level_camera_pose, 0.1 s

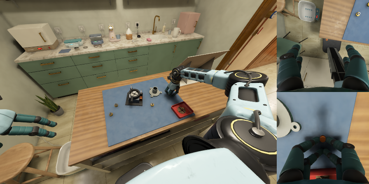R 264 562 505, 0 100 0, 95 0 31, 12, tips 19 -15 131, 19 14 131, -19 7 131, -19 -6 131. L -330 289 82, 0 100 0, 88 0 47, 112, tips 19 66 131, 19 -66 131, -19 -66 131, -19 66 131. Base. Head -28 47. Camera 585, 0 73 69, 100 0 0
R566641376500600500595500531012t500500500i500500500m500500500r500500500 L418572271500600500588500547112t500500500i500500500m500500500r500500500 B500500500 E500500

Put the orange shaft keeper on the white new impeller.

R566640376500600500595500531000t500504498i500493497m500494497r500508496 E501500
